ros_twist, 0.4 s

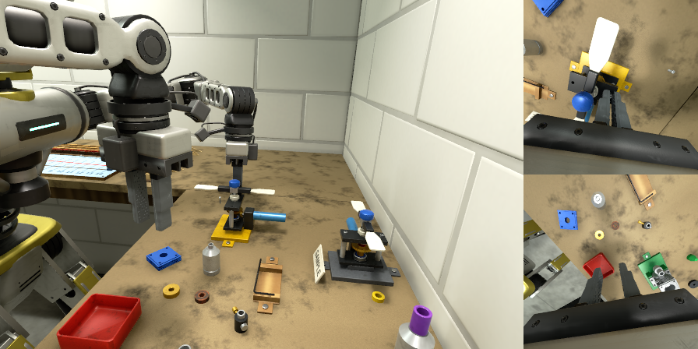R 391 -189 1023, 0 0 -100, 91 -41 0, 29. L 465 120 939, 0 -10 -100, -6 99 -9, 5. Base. Camera 553 -536 1210, -5 94 -33, 100 6 3

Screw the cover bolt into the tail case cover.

right_twist: {linear: {x: 0.000, y: 0.000, z: 0.000}, angular: {x: 0.00, y: 0.00, z: 0.00}}
right_gripper: {position: 0.029}
left_twist: {linear: {x: 0.000, y: -0.001, z: 0.000}, angular: {x: -0.01, y: -0.21, z: -2.22}}
left_gripper: {position: 0.000}
cmd_vel: {linear: {x: 0.000, y: 0.000}, angular: {z: 0.000}}
